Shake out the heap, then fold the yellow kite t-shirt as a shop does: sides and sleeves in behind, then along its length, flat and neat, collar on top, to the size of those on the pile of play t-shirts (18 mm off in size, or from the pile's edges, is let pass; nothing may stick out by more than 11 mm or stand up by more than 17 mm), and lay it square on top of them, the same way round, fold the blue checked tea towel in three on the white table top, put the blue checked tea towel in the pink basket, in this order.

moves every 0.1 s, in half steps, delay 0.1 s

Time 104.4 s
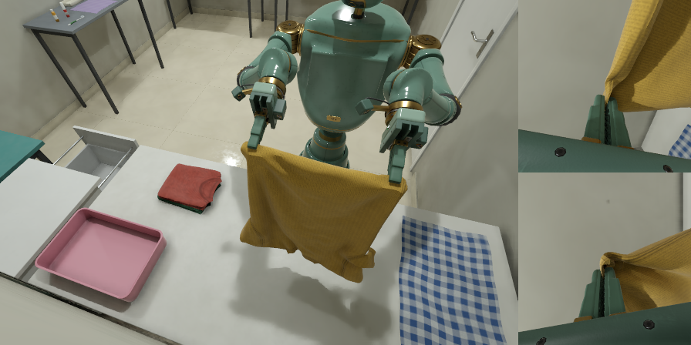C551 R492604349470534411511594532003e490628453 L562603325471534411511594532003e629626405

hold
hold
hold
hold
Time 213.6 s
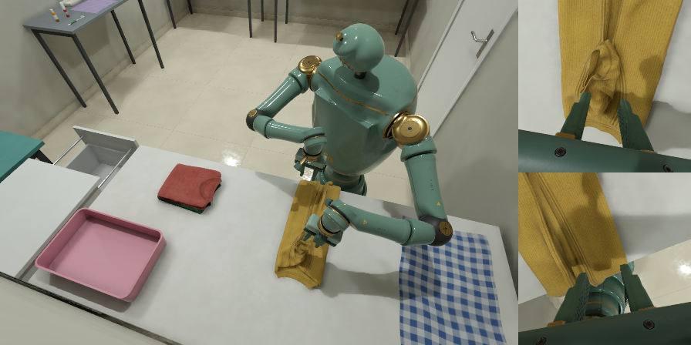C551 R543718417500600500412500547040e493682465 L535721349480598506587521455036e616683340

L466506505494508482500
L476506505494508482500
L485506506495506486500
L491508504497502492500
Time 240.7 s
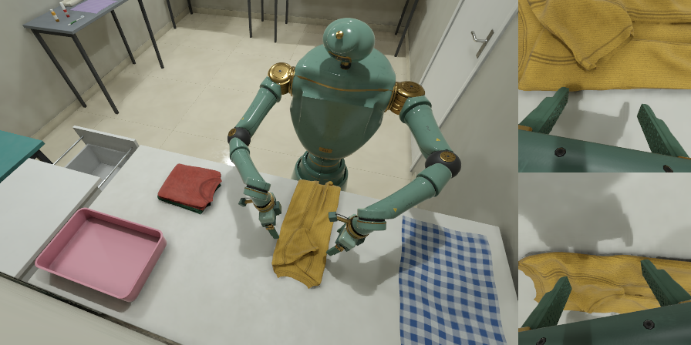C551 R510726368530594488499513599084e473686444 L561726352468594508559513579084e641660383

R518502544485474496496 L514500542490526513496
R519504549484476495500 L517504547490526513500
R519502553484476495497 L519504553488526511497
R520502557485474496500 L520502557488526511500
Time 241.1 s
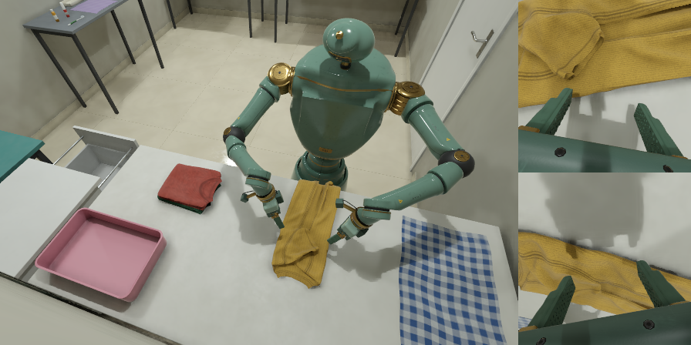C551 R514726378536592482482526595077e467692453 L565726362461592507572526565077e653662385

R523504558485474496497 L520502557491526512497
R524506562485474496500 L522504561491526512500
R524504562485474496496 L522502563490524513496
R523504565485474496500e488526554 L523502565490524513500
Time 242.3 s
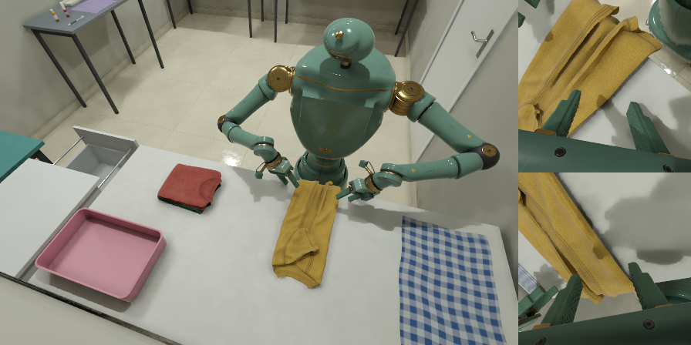C551 R529729417553581476441556558057e458703488 L579728401443581513582556511057e682669400

R520502555485474496497e497506550 L520502555490526513496
R518504551485474496500e501506549 L518502551488526511500
R517502547483476498496e499502546 L515502546488524511497
R515502541485476496500 L513502540491524512500
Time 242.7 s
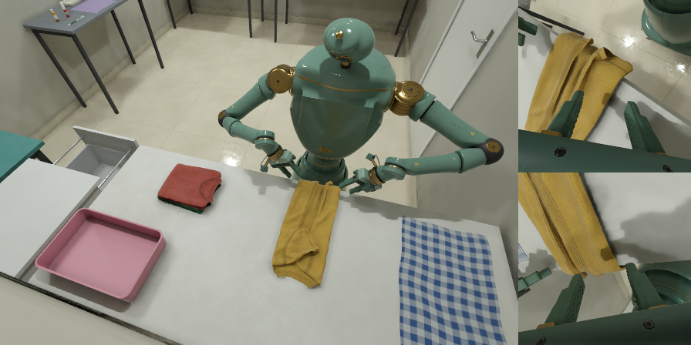C551 R533730430560577477432564536050e458704498 L584729413438577517576564488050e688670406

R512502533485476496500 L513502535491524512500
R509500518490486497500 L508500521493516508500
R503498508497496500500
hold
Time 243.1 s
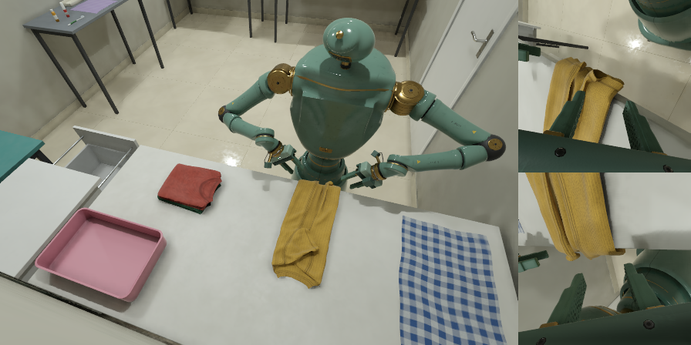C551 R535730434563574478429567523050e457703503 L585729418436574521570567476050e691670409

R500500500
hold
hold
R500502500500500500504 L497506502500500500513
R500506500500500500503 L491514504500500500525
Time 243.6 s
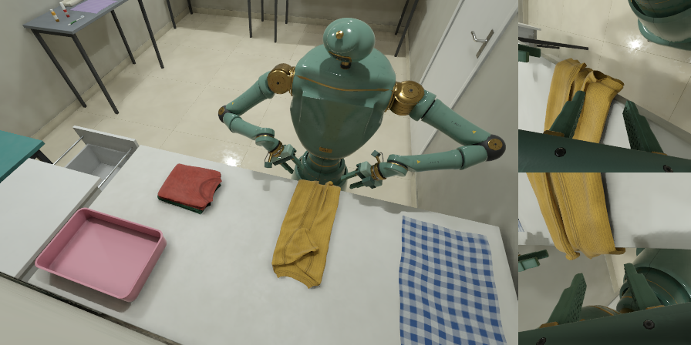C551 R535730434563574479429567523050e457704502 L585729418436574521570567476050e690671408

R498508501 L488518507
R498510501 L486518508500500500513
R497510500 L486518508
R499510498 L483518508500500500512
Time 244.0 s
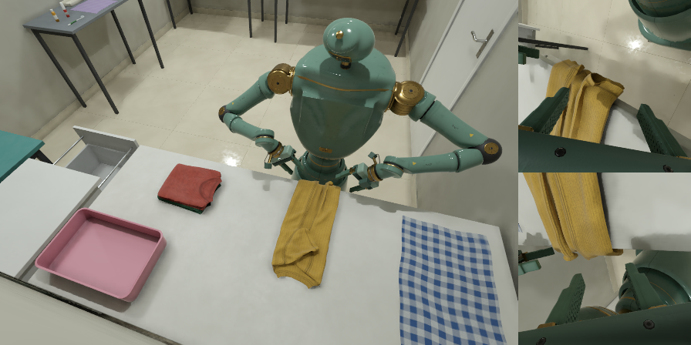C551 R535732435563574479429567523053e458704503 L583733419436574521570567476088e687674406

R499512498 L482518506
R498512501500500500503 L482518506500500500505
R498512501 L480520507
R497512500 L477522509500500500505
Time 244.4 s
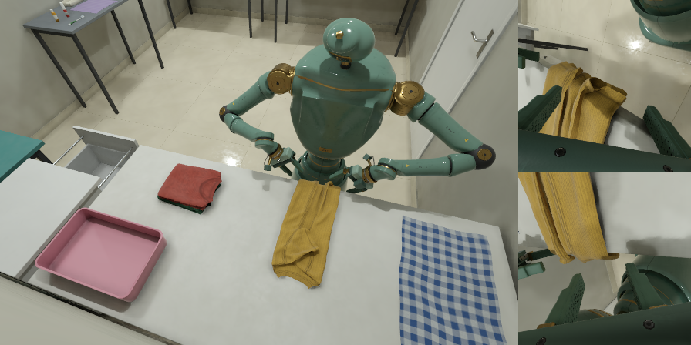C551 R534735434563574479429567523056e458705504 L579738421436574522570567476105e683678404

R499512498 L476520508
R500510500500500500503 L477516509
R500510500 L479512508
R498510501 L480508507
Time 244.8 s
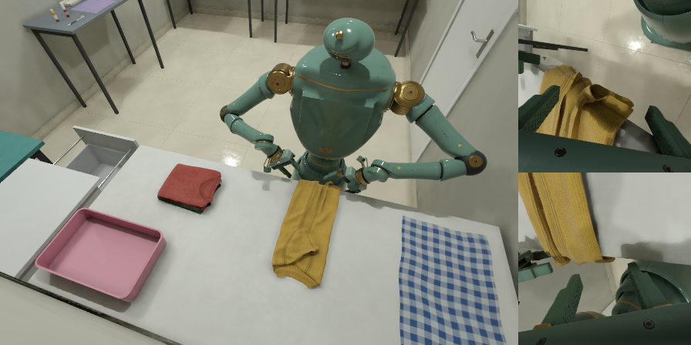C551 R534738434563574479429567523059e459705505 L573742422436574522570567476110e678683402

R498508501 L482504506
R500506500 L485502504
R500504500 L491500502
R500500500500500500504
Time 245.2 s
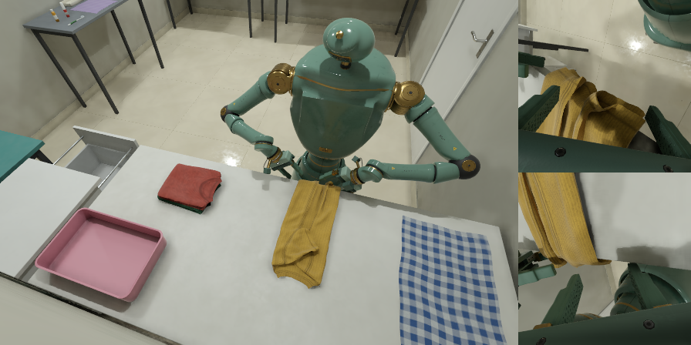C551 R534739434563574479429567523059e460706506 L570743423436574522570567477110e675685400

hold
R500498500500500500497
hold
hold
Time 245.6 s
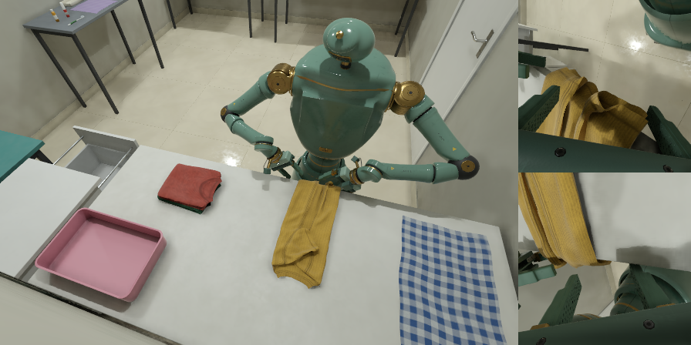C551 R534739434563574479429567524060e459706505 L570743423436574522570567477110e675685400

R501500502 L500494503
L500490503500500500495
L500488500
L501490502500500500491
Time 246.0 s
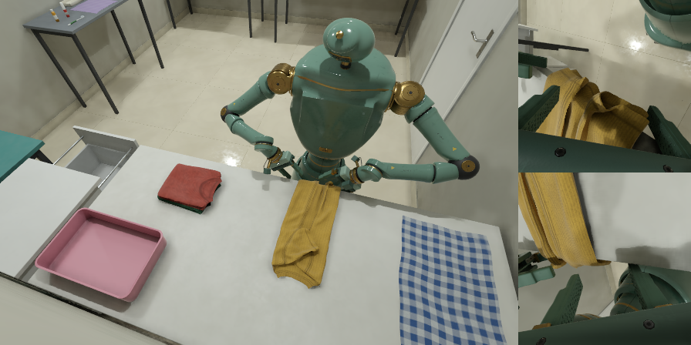C551 R534739434563575479429567524060e460706506 L570741424436574521570567476105e675685400

L502492503
L504494505500500500493
L508494507
L509496508500500500489
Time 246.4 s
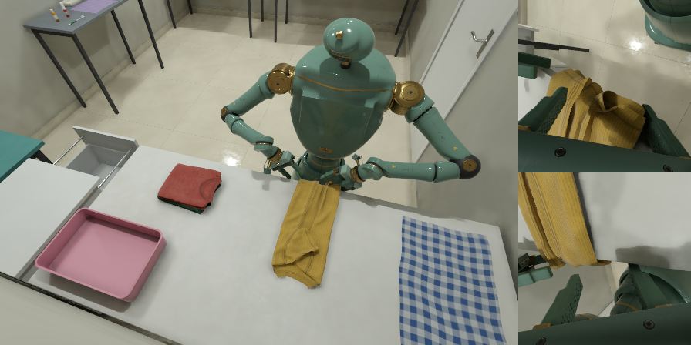C551 R534739434563574479429567524060e460706506 L570740424436574521570567477092e676684401

L508498507
L508500504500500500490
L510500503
L512500503500500500489
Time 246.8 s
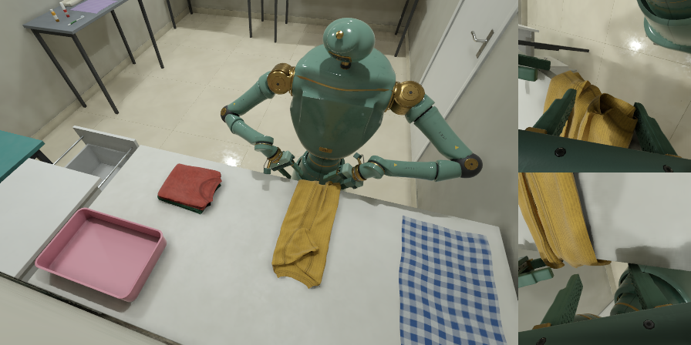C551 R534739434563574479429567524060e460706506 L572740425436574521570567477071e677684402

L511500502
L508500501
L506498501
hold
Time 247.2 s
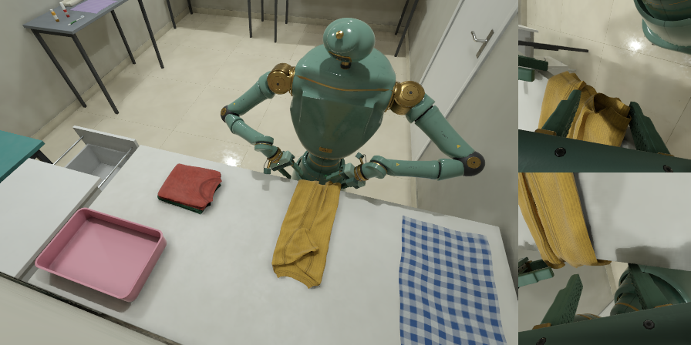C551 R534739434563574479429567524060e460706506 L574740425436574521570567477060e679683403

hold
L500500500
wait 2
L504500499500500500487
L509502498500500500475
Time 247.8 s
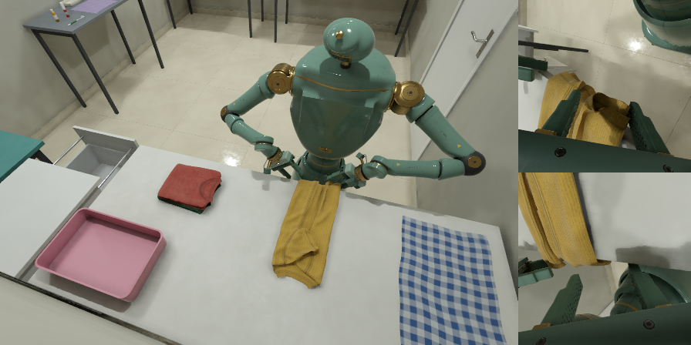C551 R534739434563574479429567524060e460706506 L575740425436574521570567477048e680682403

L510504497
L509504496500500500490
L508504497500500500490
L508502497500500500490
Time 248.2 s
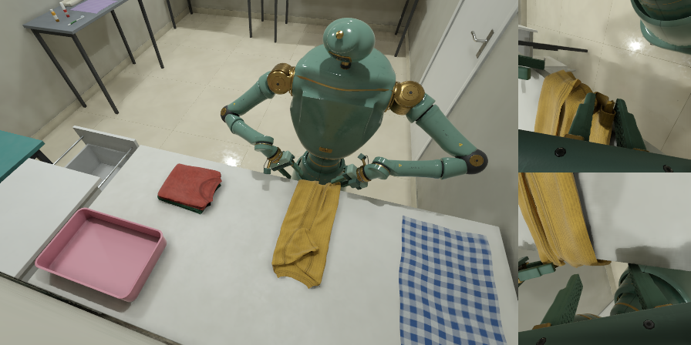C551 R534739434563574479429567524060e460706506 L577741424436574522570567477015e681682404

L508502497
L506502498499500498494
L507502500
L507502500500500500497
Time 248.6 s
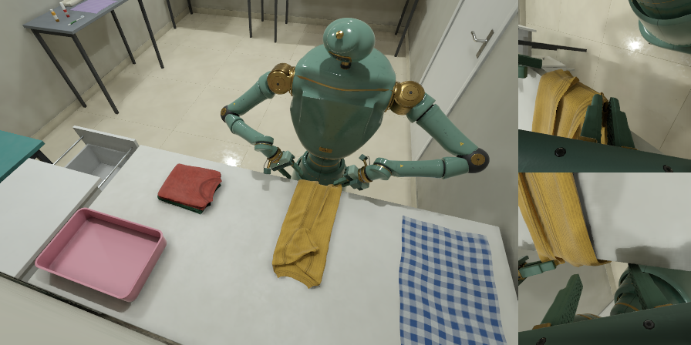C551 R534739434563574479429567524060e460706506 L578741424437574521571567476008e682681404

hold
L504500499
hold
hold
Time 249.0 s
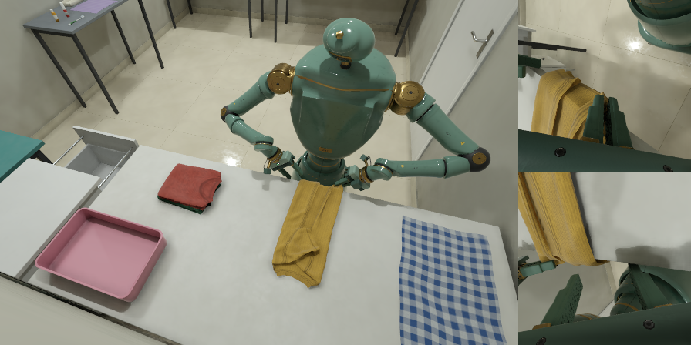C551 R534739434563574479429567524060e460706506 L579741424436574521570567476005e683680405

L500500500500500500490
hold
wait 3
L502500499
hold
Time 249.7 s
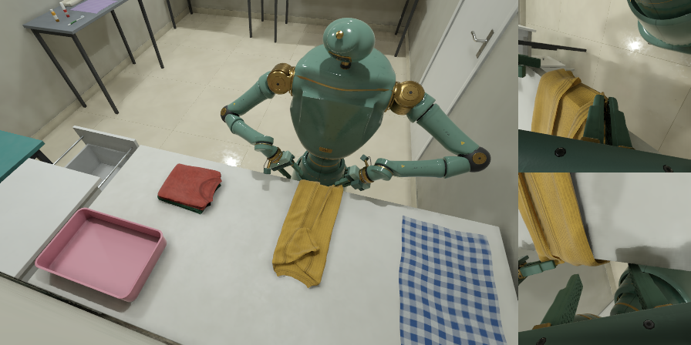C551 R534739434563575479429567524060e460706506 L579741424436574521570567477004e683680405

hold
L501500502
L501498504
L502498506
L502498506
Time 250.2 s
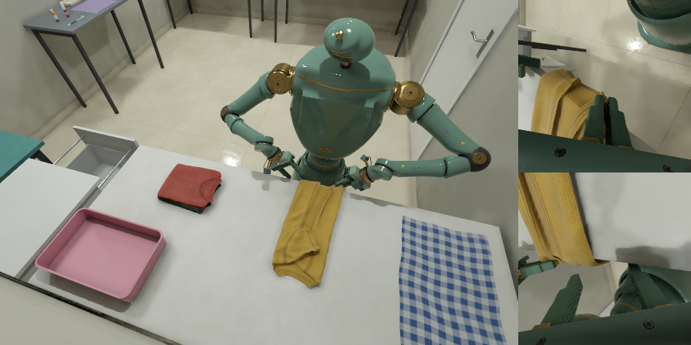C551 R534739434563575479429567524060e460706506 L579741424436574521570567476004e684680405

L503498508
L503498510
L505496514
L505496514
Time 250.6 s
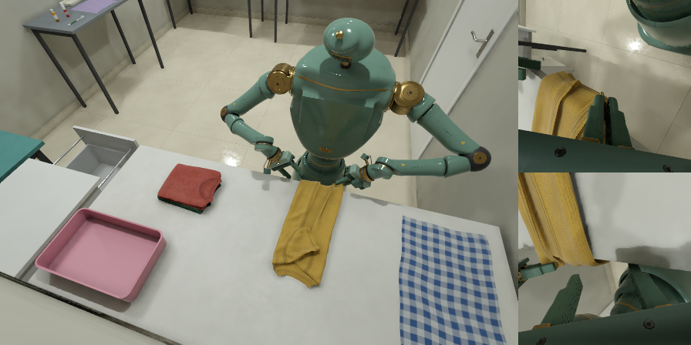C551 R534739434563575479429567524060e460706506 L580741426436574521570567476004e684681406

hold
hold
hold
hold
hold
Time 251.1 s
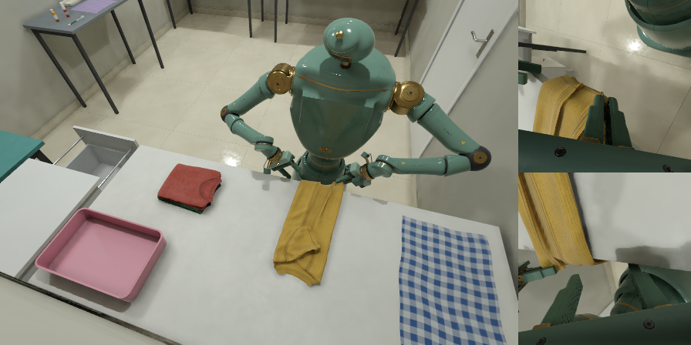C551 R534739434563575479429567524060e460706506 L580741427436574521570567477004e685681406

hold
R502500499496508495507
R505502496494516492514
R508504494496518491500
R510504493494518489506
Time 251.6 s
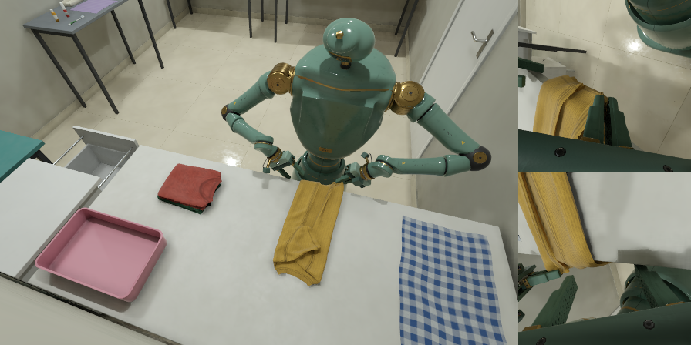C551 R535740433565571471435571528074e461707510 L580741427436574521570567477004e685681406

R510506493493520490500e522516536
R509506496494520492507e527518537
R509506496496518491500
R511506494494518489506
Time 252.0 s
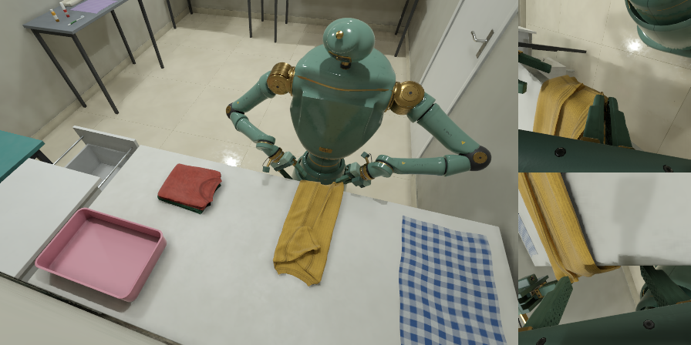C551 R537742432565565460444576533087e466710517 L580741427436574521570567477004e685681406

R510506493493520490500
R506504495494520492507
R506502495496518491500
R505502496496518491500
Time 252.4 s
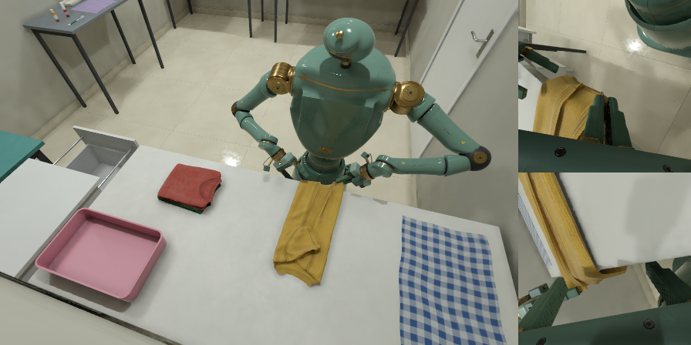C551 R539743431563558448455581537100e472713524 L580741427436574521570567477004e685681406

R502502496
R502500499499504498500
R500500500
hold
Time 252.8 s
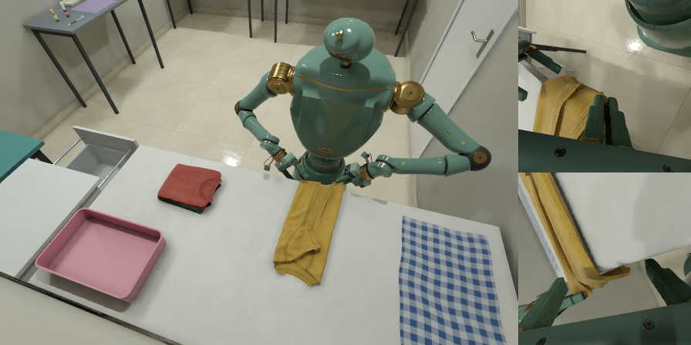C551 R539743430561556444459583538100e475714526 L580741427436574521570567477004e685681406

hold
R505504494
R512508486
R514508485
R513506488
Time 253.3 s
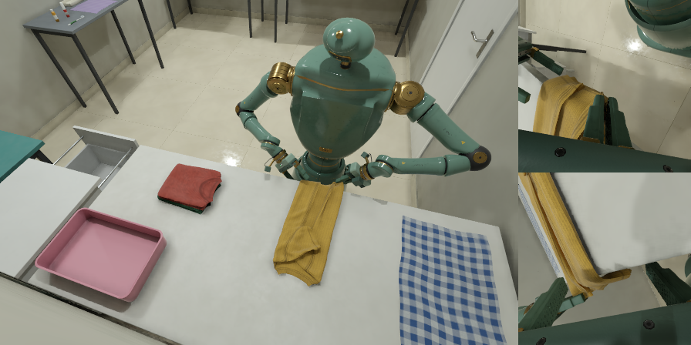C551 R541744428561556444459583538100e477716524 L580741427436574521570567477004e685681406

R513504488
R513502488
R514500489e521518492
R516498491
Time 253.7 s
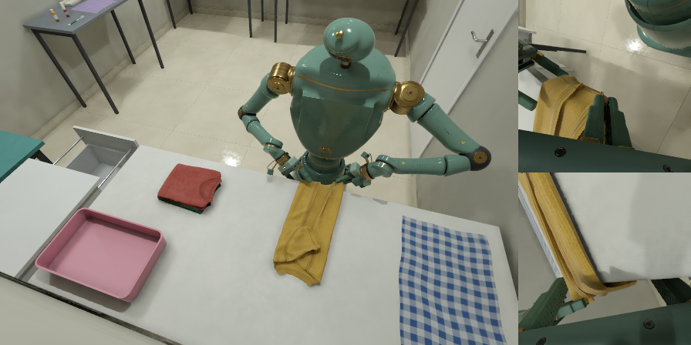C551 R544745426561556444459583538100e480720522 L580741427436574521570567477004e685681406

R515496494
R512494493
R508494497
R503492500
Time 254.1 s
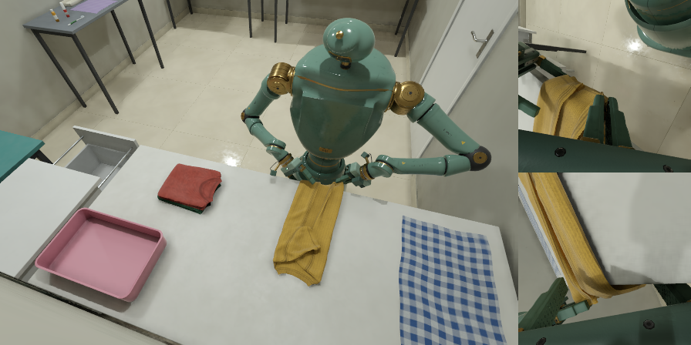C551 R547745424561556444459583538100e483722520 L580741427436574521570567477004e685681406

R501488502
R501488502498500501496
R503492508500496500500
R505494514500492500496
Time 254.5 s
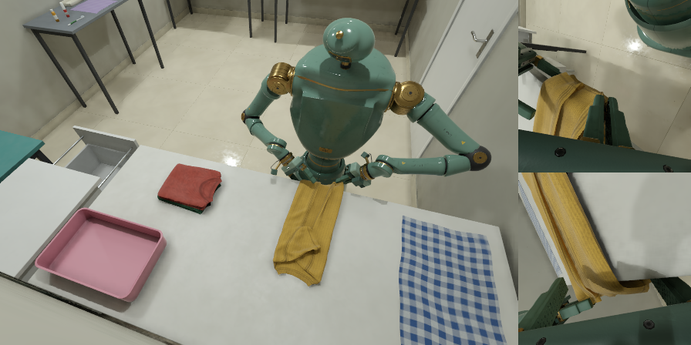C551 R547743424561556444458583538096e482722520 L580741427436574521570567477004e685681406

R503494518500490500500
R503492518499490498495
R505494516499488498500
R505494516499486498495
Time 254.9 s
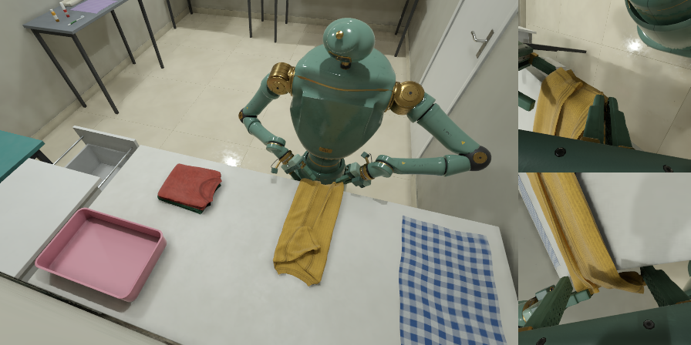C551 R548741428565556449456583534087e478719519 L580741427436574521570567477004e685681406

R503494518499484498500
R502492516498484497494
R501492514498484497500
R502494513498484497494
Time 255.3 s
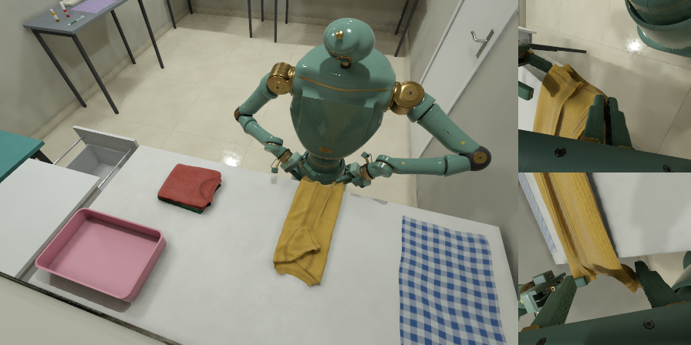C551 R548740431572554456454584528076e472716518 L580741427436574521570567477004e685681406

R501492512498484497500
R500492510500484497493e484490489
R500492510500484497500e486492488
R500490510499484498493
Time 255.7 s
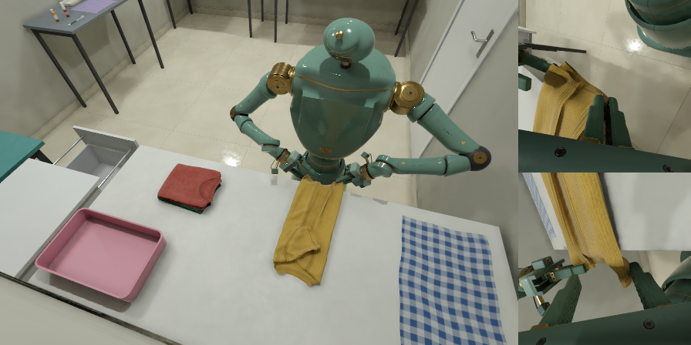C551 R549738434578552465453586521063e469713515 L580741427436574521570567477004e685681406

R497490510499484498500
R499490508499486496500
R499494506
R500498503500496500500
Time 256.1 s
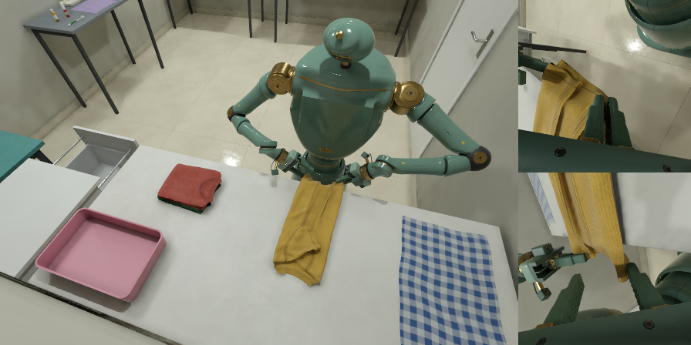C551 R548736435582550472453587516056e466711512 L580741427436574521570567477004e685681406

hold
hold
R500502500500500500505
R500504500500502500504
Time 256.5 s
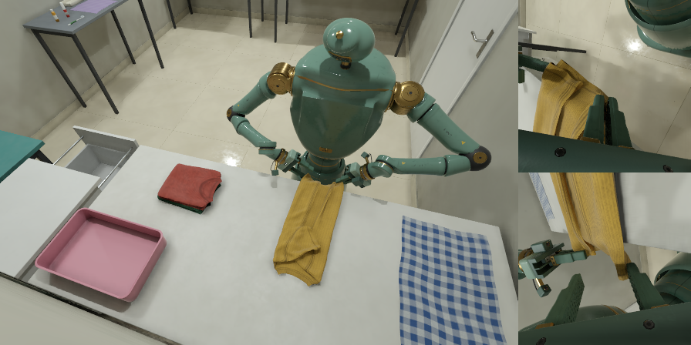C551 R548736435582550473452587516056e466711512 L580741427436574521570567477004e685681406

R500504500
R500504500
R500506500
R500506500500500500504
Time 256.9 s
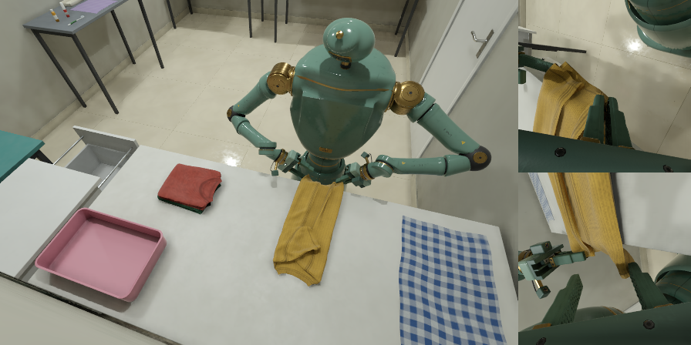C551 R548738435582550472453587516060e466712512 L580741427436574521570567477004e685681406

R500506500
R500504500
hold
hold
